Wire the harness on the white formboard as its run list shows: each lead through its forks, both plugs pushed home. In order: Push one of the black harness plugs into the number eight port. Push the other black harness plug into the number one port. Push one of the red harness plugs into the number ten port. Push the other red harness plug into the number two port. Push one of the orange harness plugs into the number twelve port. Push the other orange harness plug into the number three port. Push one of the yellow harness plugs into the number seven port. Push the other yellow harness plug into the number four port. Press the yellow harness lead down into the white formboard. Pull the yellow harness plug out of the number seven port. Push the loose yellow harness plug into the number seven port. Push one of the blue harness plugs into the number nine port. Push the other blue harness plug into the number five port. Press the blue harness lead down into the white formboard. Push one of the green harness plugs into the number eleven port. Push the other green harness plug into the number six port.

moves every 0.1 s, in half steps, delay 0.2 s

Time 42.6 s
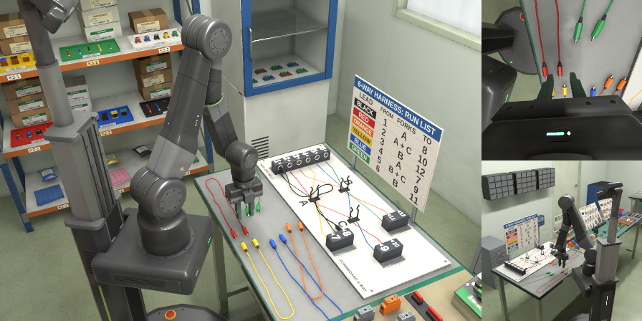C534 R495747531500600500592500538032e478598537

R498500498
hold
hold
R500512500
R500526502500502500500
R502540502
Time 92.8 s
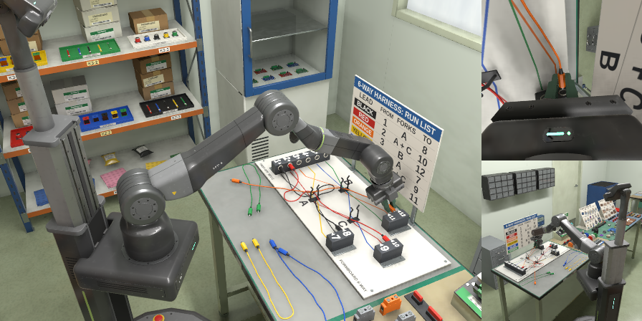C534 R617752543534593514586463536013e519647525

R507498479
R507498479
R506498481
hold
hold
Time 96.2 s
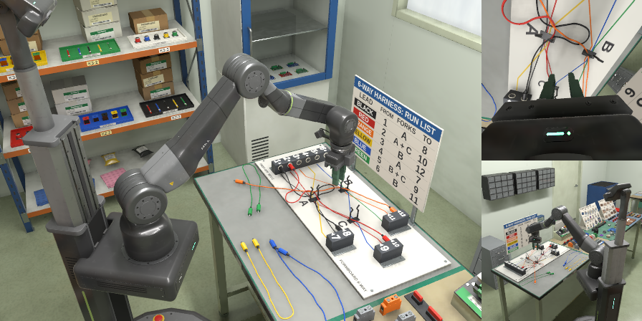C534 R570734561501600500556499583026e496622537

R430502530500414500503
R430502530500414500500
R430502528500414500500
R430502530500412500500
R430504528500412502500
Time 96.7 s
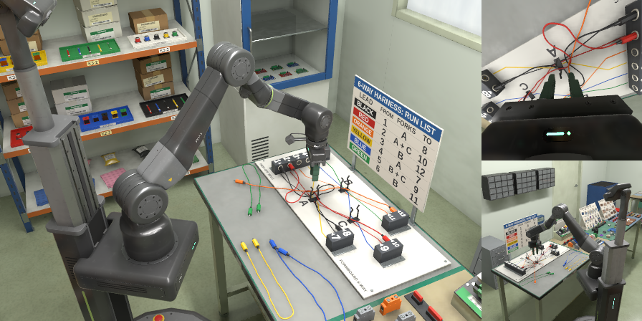C534 R552735569500600500479500598026e486615541

R430502528500414502500
R430502528500414500500
R430502530500414500500
R430502530500412500500
R430504528500412500500
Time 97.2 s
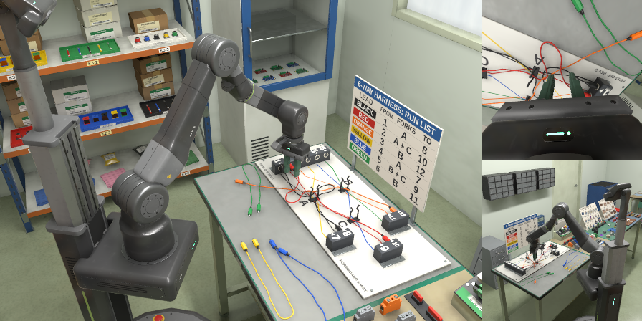C534 R533736578500600500414500552029e476611545

R430502528500414502503
R432502530500414502500
R432502528500414500500
R432504528502414500500
R432504528502414500500
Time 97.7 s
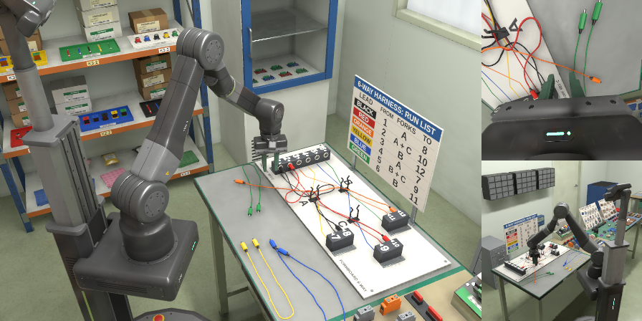C534 R515738586500600499404500473032e466608550

R432508528500418500500
R434514528500428500500
R441530525500450502500
R449544522500470502500
R462542514
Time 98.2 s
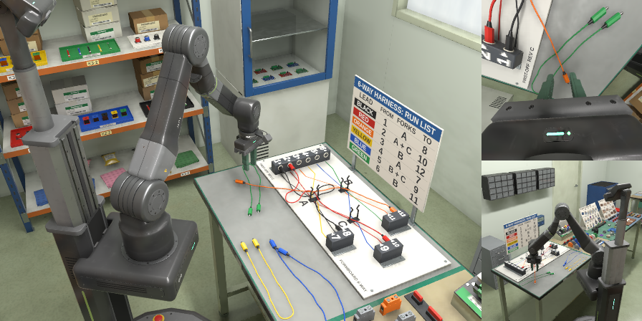C534 R497741594500600500446500416032e457608555

R475530507
R488514503502500500500
hold
hold
hold
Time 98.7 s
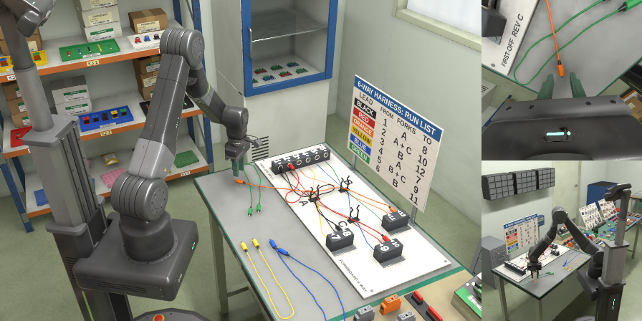C534 R490749597500600500454500411032e456612561

hold
hold
R502498498
hold
R500500498
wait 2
R500512498500494500500
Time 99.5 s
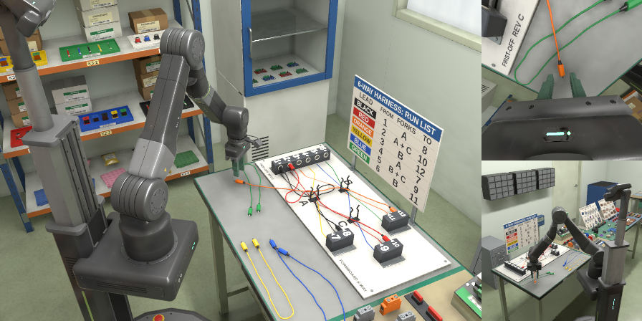C534 R490749597500600500454500411032e456612561

R502526498500490500500
R502540500500488500500
R502546500500490498500
R500540498
R498528496500498500500
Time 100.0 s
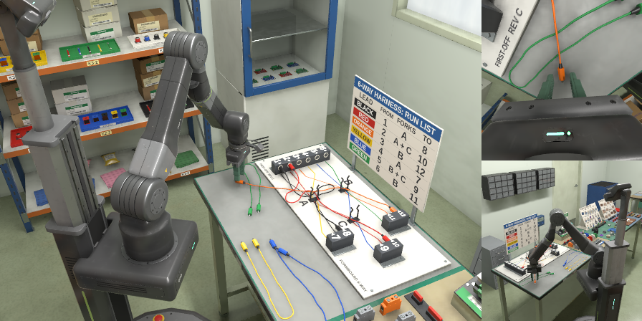C534 R490757597500600500461500408032e458617565

R500514498
hold
hold
R498498498500500500468
hold
hold
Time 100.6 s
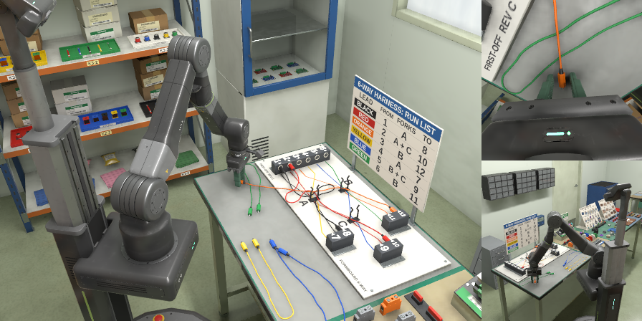C534 R491761597500600499462500408032e459620567

hold
hold
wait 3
R506484497502502500500
R519466492502506500500
R544450487500516500500
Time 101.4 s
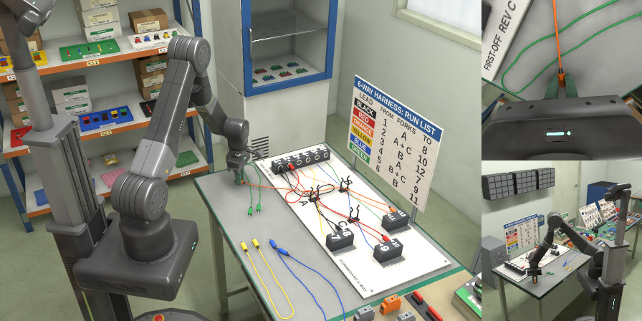C534 R490760597500600499462499408013e459619567

R570442484500528500500
R596448488500540500500
R614464492498548500500
R622480505498550500500
R623488517500552498500
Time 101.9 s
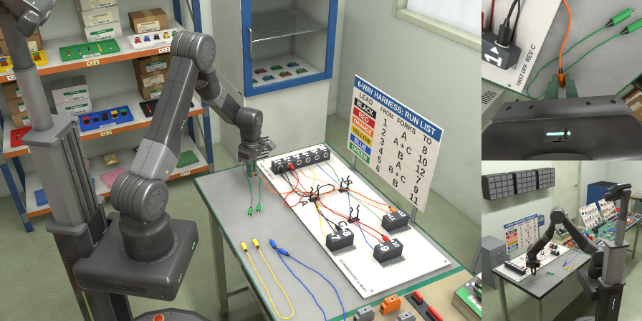C534 R508748594500600500440500420013e468615558

R622494525500550498500
R617498528500546498500
R603502529500536498500
R585508527500524498500
R556518521502512498500
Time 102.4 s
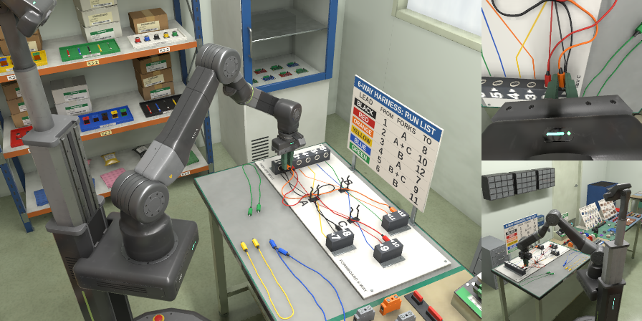C534 R541746600500600499411499454013e484629559

R529526514
R509522507
R500516502500500500500
R498508500
hold
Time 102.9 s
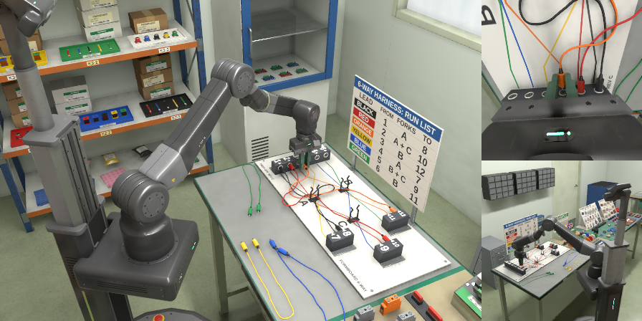C534 R552751605500600500408500461013e490638562

hold
hold
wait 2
R494498499
hold
hold
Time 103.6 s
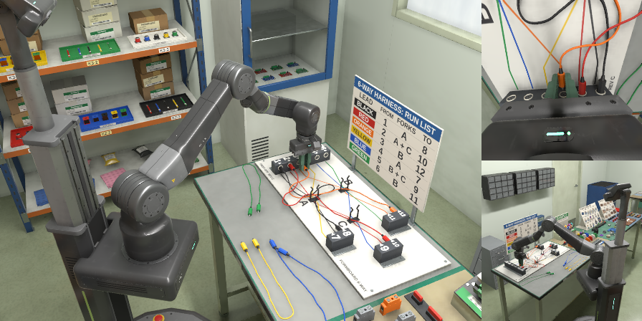C534 R552752605500600500408500461013e490638562

R498496498
hold
hold
R498498504
R495498509
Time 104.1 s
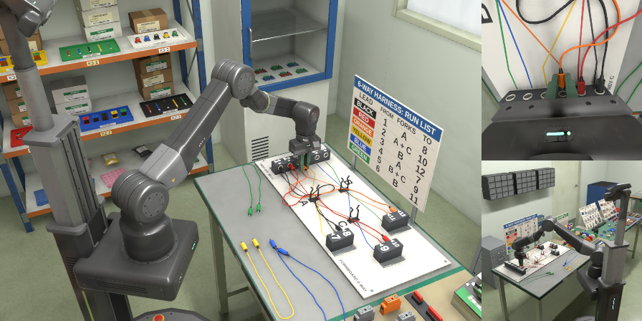C534 R551752605500600500408500461013e490638562

R492498513
R490498515
R490498517
R492498517
R490498517
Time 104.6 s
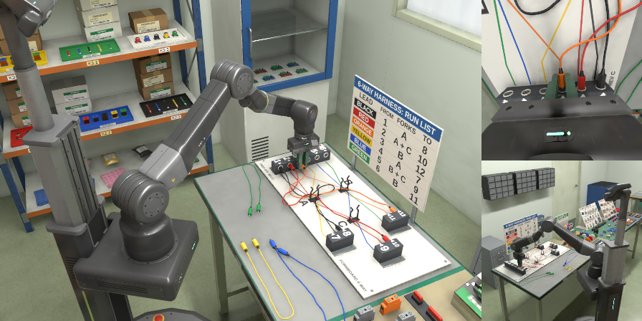C534 R550752608500600499408500462013e489639564

R490498519
hold
hold
hold
R498498502
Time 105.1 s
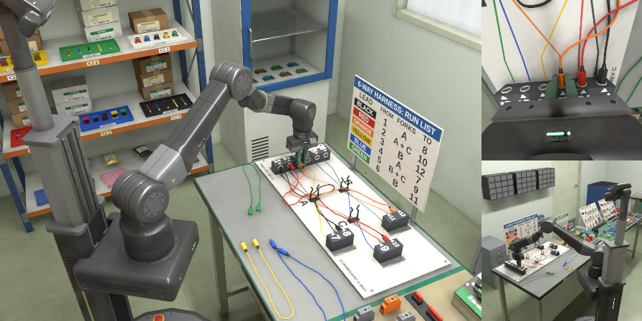C534 R549752610500600499408499462013e488640565

R500498496
R499498494
R498498496
hold
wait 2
R498498498500498498513
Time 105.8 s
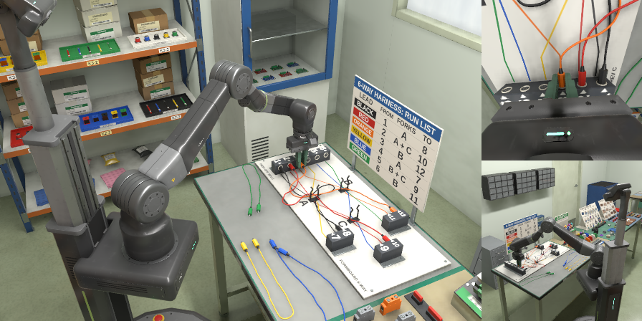C534 R549752610500600500408500461013e488640564

hold
R498498496500500500500
hold
hold
hold
R498482498
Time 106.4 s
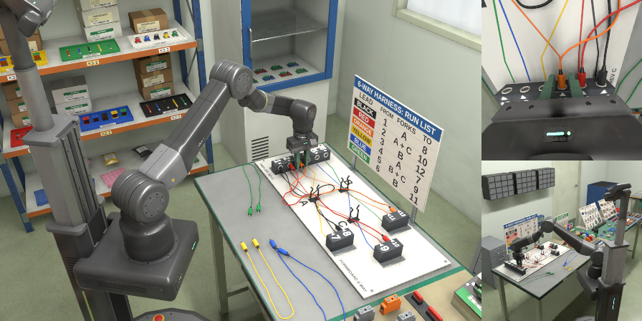C534 R550752609500600500408500461026e488639564

R498462496
R495438487500508500500
R489428474500520500500
R476440453500542500500
R462466433500562500500
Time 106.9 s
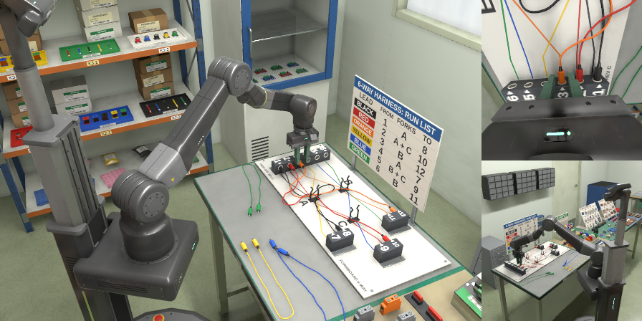C534 R549743608500600500406500465026e486631560

R452486418500578500500
R446496411500588500503
R445500407500592500500
R445502407498592500500
R445502407498592502500
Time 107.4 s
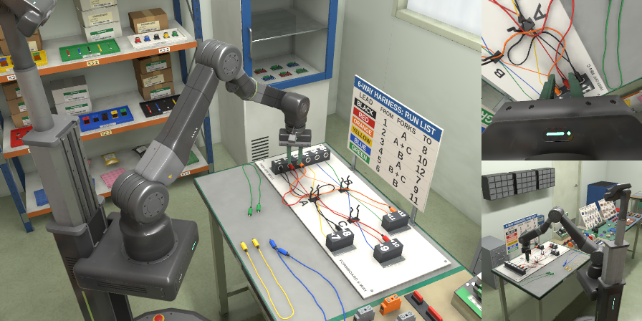C534 R538737588501600501405500530026e479615548

R445502407500592502500
R445500407500592500500
R445500407500592500500
R445500407500592500500
R445502407500592500500
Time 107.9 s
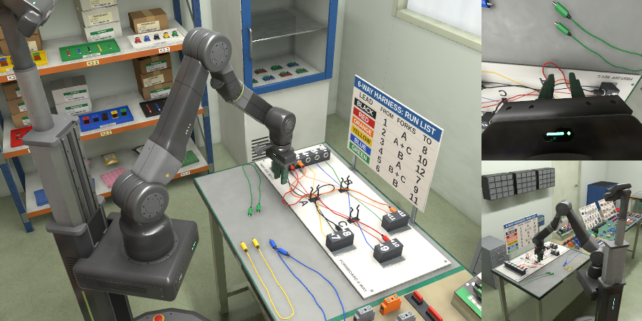C534 R524737563500600500461500592029e473604537

R445502407500592500500
R445502407500592502503
R445500409500592502500
R445502409498590500500
R447506409498586500500
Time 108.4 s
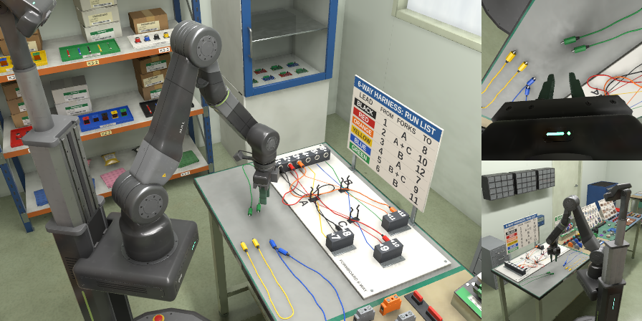C534 R509738538500600501545500590029e468596525

R450514413500578500500
R457530424500556500500
R463542437500534500500
R475540457
R485530474498504500500
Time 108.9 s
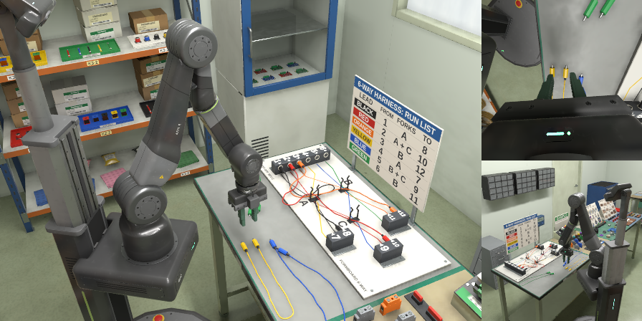C534 R496743516500600500590500543032e471596519

R491516489
hold
R498500498
hold
hold
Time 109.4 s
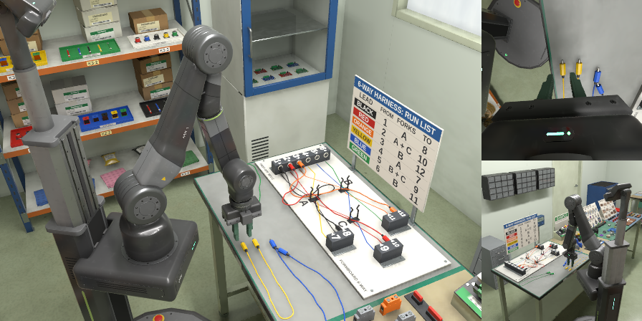C534 R493748511500600500592500539032e476599521

hold
hold
R500500500
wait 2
R500500498
hold
R500502496506500503500
R498504496513502506500
R501510494521504509500
R501514492531504512500
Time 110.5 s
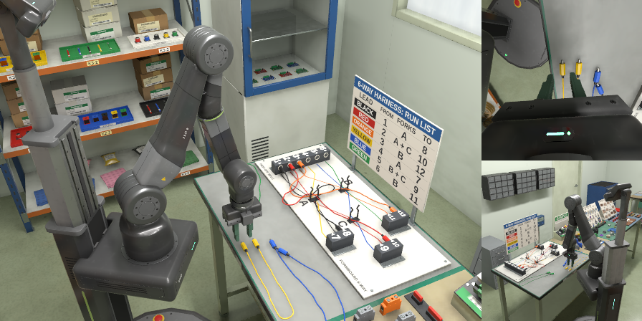C534 R494749511499600502592500539032e478600518

R505518493537504515500
R505518495537504515500
R502520500531502512500
R497526506519500506500
R495528509508500503500
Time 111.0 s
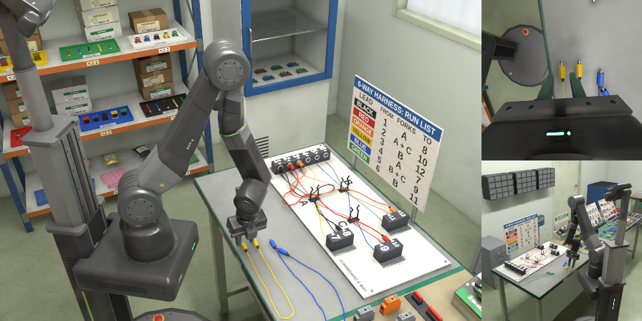C534 R495753509488594531594500535032e493606501

R495522507
R495514505500500500468
hold
hold
hold
